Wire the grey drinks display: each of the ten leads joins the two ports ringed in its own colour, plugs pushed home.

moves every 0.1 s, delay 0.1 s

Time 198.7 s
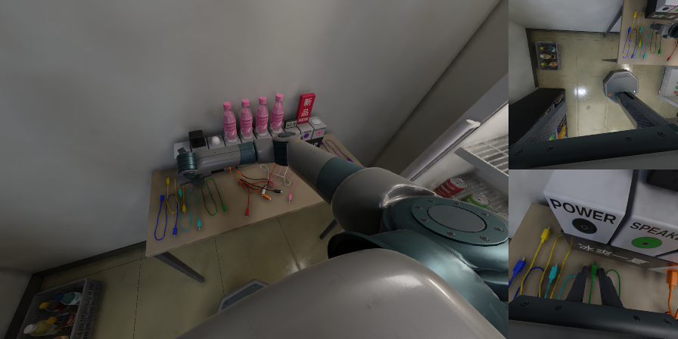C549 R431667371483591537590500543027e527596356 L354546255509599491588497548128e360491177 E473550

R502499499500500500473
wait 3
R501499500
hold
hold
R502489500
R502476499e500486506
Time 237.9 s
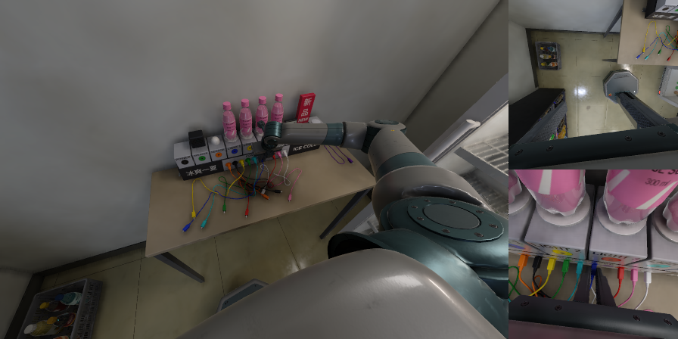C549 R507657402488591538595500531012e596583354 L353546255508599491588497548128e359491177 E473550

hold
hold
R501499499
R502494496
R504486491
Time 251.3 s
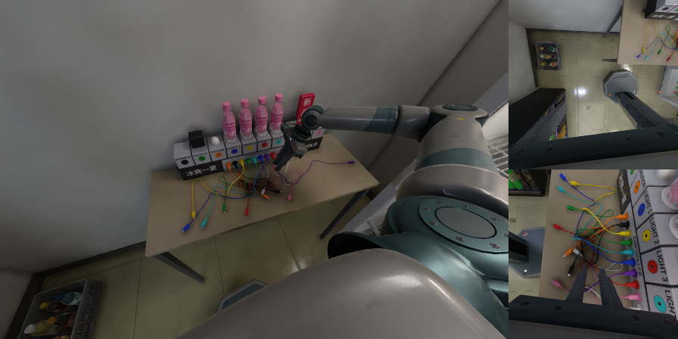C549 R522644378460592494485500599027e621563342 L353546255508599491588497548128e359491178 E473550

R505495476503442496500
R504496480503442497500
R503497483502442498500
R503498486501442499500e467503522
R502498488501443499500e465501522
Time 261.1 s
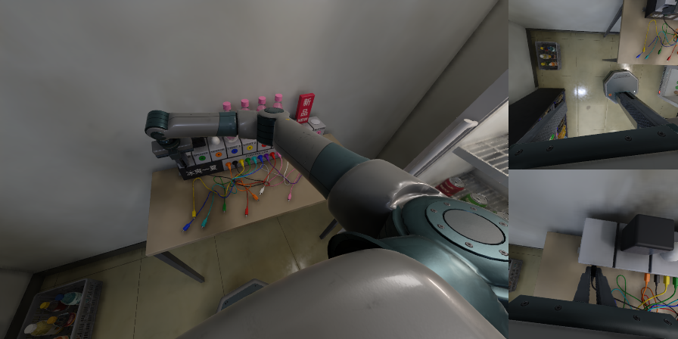C549 R421638376491595528595500532012e512576361 L353546256509599491588497548128e359491179 E473550

hold
hold
R500499505
R501499500
R502499499
hold
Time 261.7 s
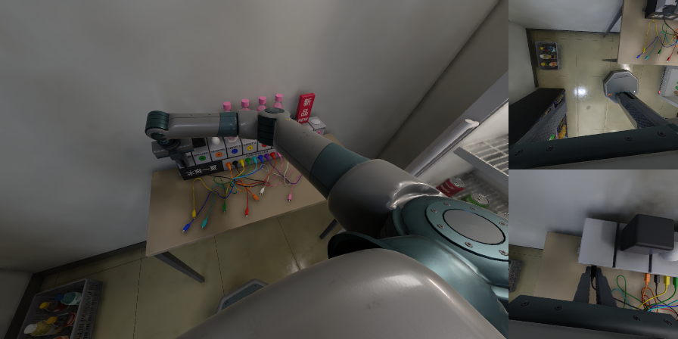C549 R422638376491595529595500532012e513577360 L353546256509599491588497548128e360491179 E473550

hold
hold
R501499499
hold
hold
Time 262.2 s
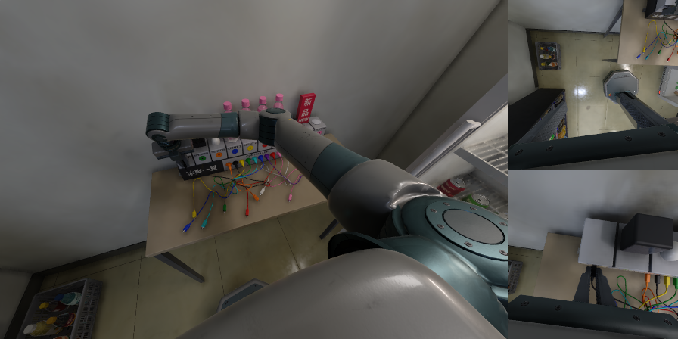C549 R422638375490595530595500532012e514577360 L354546255509599491588497548128e360491177 E473550

hold
R502498498
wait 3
R502499498500500500515
hold
hold
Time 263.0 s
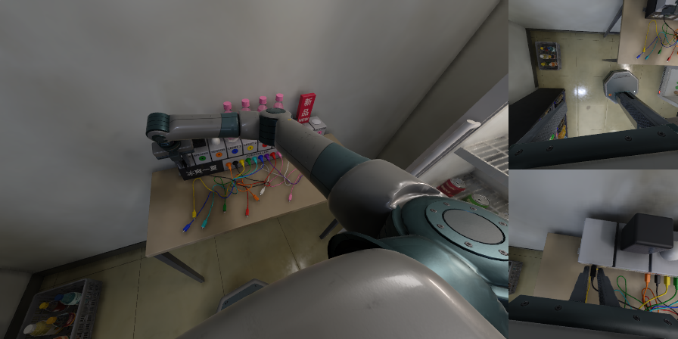C549 R422638375490595531595500532027e515577360 L354546255509599491588497548128e360491177 E473550

R501499499
R502494497
R504484491
R512475480500495500500e509488506
R523471466500485500500e524487511
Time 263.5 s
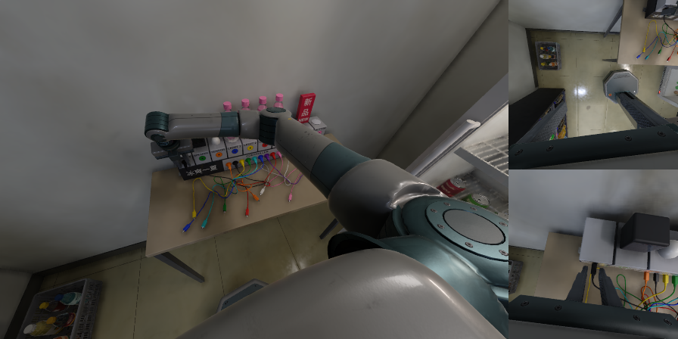C549 R423636373490595531595500532027e515576360 L354546255509599491588497548128e360491177 E473550

R535476458500472500500e541489515
R544486457500459500500
R548495464500451500500
R548501472500446499500
R547504479500444499500
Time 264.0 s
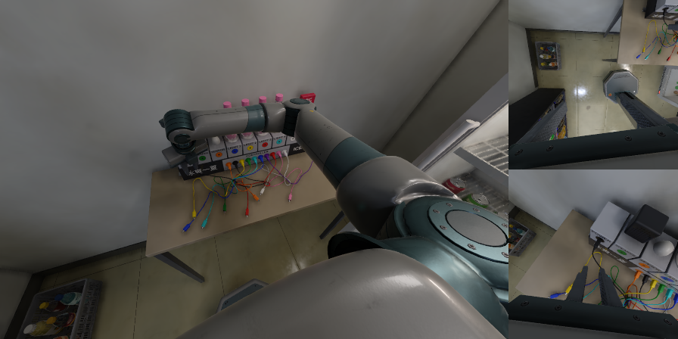C549 R437629358476594523570500572027e532573366 L354546255509599491588497548128e360491177 E473550

R545505484499443499500
R544506487499443500500e563492501
R543506488499444500500e556491499
R543505489499444500500e547493497
R543505490500444500500e538496496
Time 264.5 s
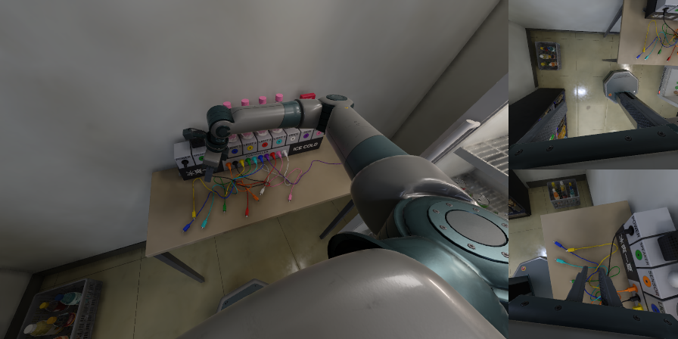C549 R453631353468595502505500600027e558570367 L353546255509599491588497548128e360491177 E473550

R542506492500444500500e530497496
R541507493500444500500
R541508495500443500500
R540509497500443500500
R540510498500443500500
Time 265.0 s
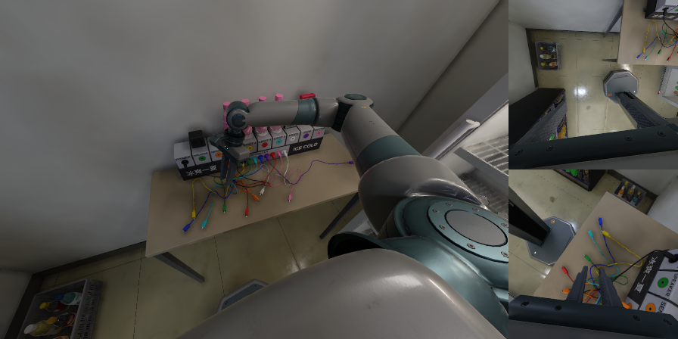C549 R471634349478595477426500567027e571569366 L353546255509599491588497548128e359491177 E473550

R540510499499444500500
R540511500500444500500
R539512501500443500500e492498502
R539516501500443500500
R538522502500444500500
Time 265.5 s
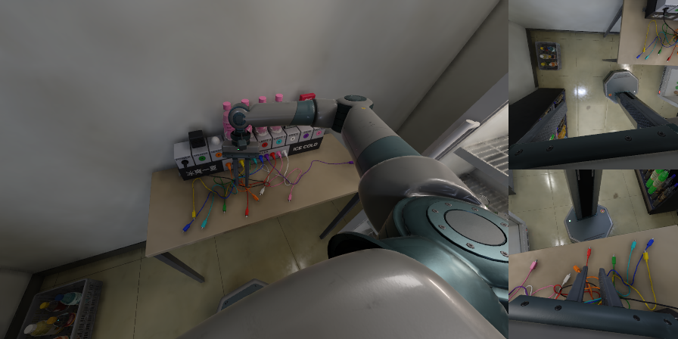C549 R487639350502595468400500494027e571570366 L353546255509599491588497548128e359491177 E473550

R534530502500450500500
R526537502500461500500
R518537502500474499500
R511531501500485500500
R507521501501492500500
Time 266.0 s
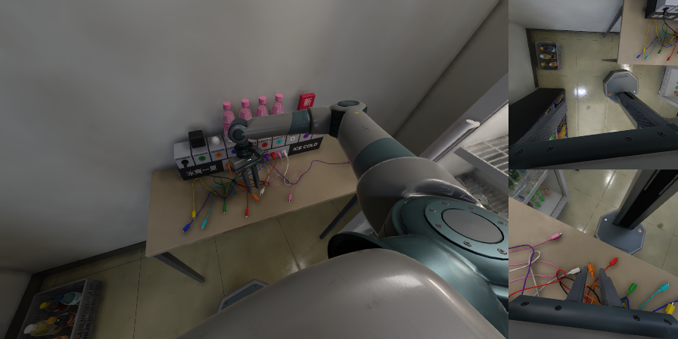C549 R498652351520594474421500439027e569574365 L353546255509599491588497548128e360491177 E473550

R504512500
R502505500
hold
R501500499500500500500
hold
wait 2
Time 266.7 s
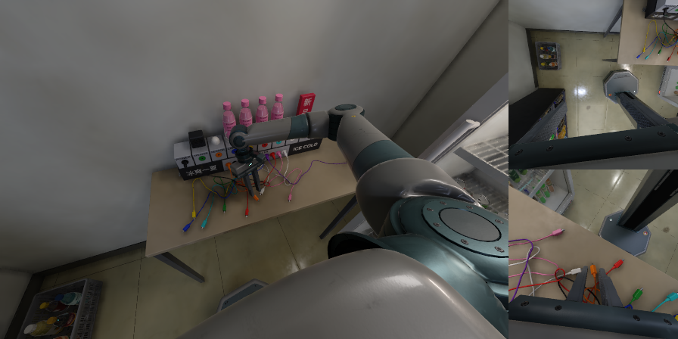C549 R499657351521595475424500435027e569577365 L353546255509599491588497548128e360491177 E473550

R501499500
R501499501
hold
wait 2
R501501499503497503500
R501502499507494506500
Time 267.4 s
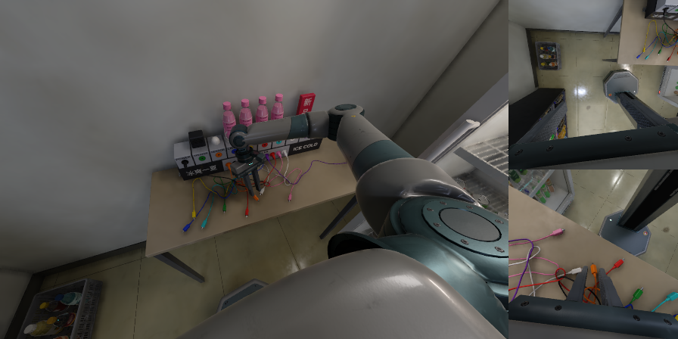C549 R499657351521595475424500435027e569577365 L353546255509599491588497548128e360491177 E473550

R501504499511491510500
R502504499513490513500
R501505499514489515500
R501506499514488516500e531500491
R501508499514488516500
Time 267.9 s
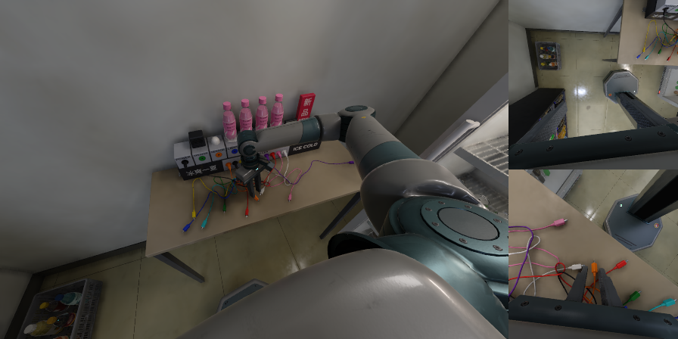C549 R500658351510599491431500427027e577577363 L353546255509599491588497548128e360491177 E473550

R501510499513488516500
R501514499510490513500
R501517499507493510500
R501514499
R500509500
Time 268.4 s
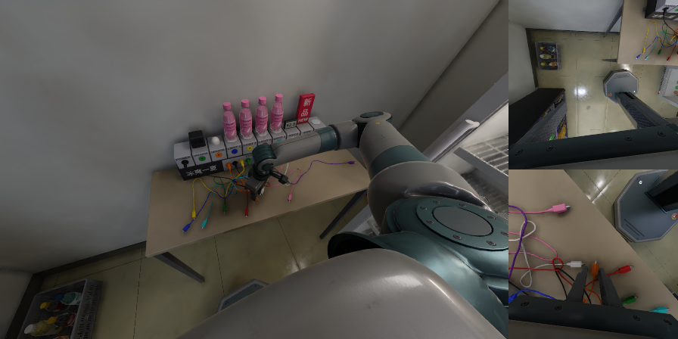C549 R499664351489599508444500417027e588579359 L353546255509599491588497548128e359491177 E473550

R501504500
hold
R501500499
R501500499500500500473
hold
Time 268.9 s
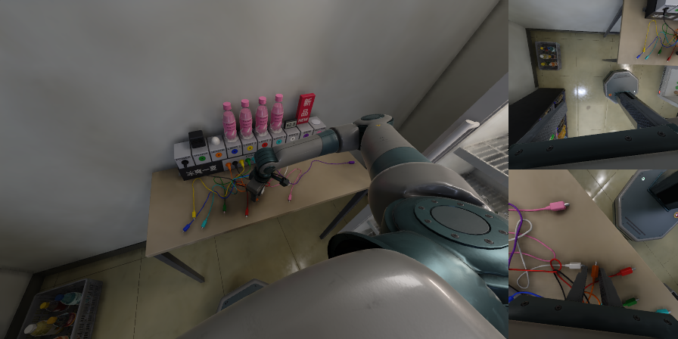C549 R500666351488599508444500417026e590580358 L353546255509599491588497548128e359491177 E473550

hold
hold
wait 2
R500491500495501494500
R500482500490504486500
R498468500482508476500
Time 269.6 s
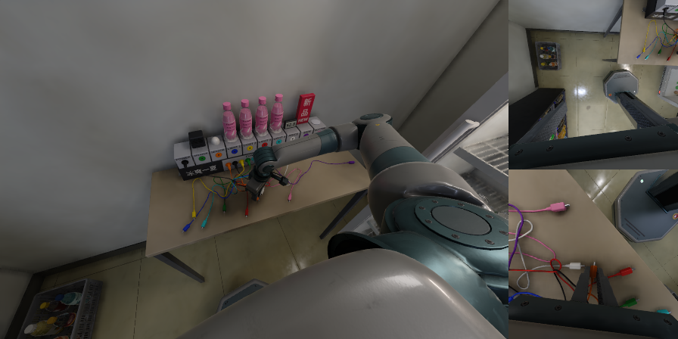C549 R500666351489599507444500417017e589580358 L353546255509599491588497548128e359491178 E473550

R496457499475514469500
R492452499472525471500
R489453499474536476500
R487461500481545485500
R487469501488551493500e504493501
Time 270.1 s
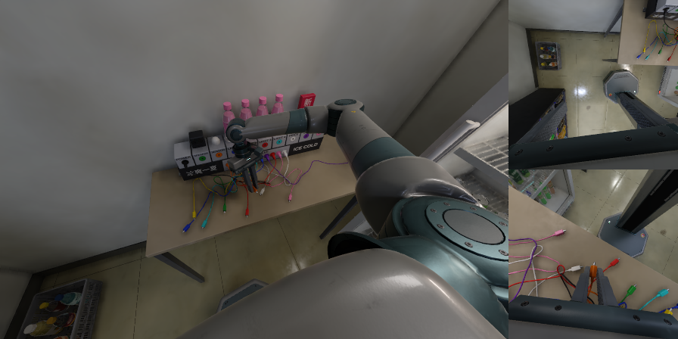C549 R498651352521594474425499434017e568573366 L353546255509599491588497548128e360491177 E473550

R486476502494554498500e524494497
R486481502497555500500e535495494
R485483502499556500500e538496492
R484484503499556500500e540496490
R484484504499556500500e540495489
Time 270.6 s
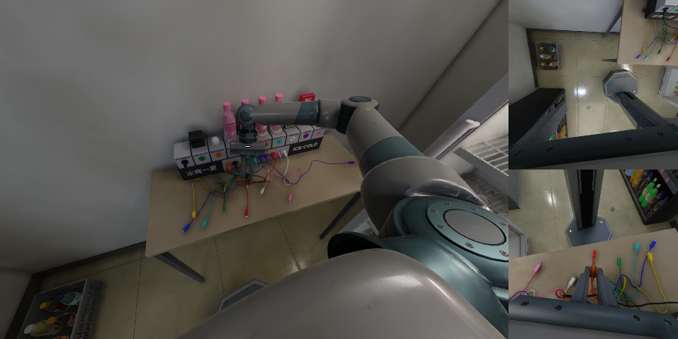C549 R490640352495589455401500512017e575570365 L353546255509599491588497548128e359491177 E473550

R484485505500556501500e538496488
R484487506500556501500e533494489
R483488508500556501500
R482491509499554501500
R482492511499553501500
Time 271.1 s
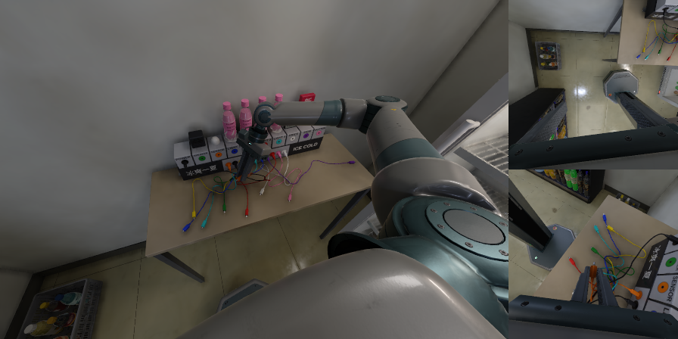C549 R483635355464589473439500579017e590568360 L353546255509599491588497548128e359491177 E473550

R481495512499551501500e503507497
R481496513500551501500e494520498
R480498514500551501500e484526501
R480498516500553501500
R480498518500554501500
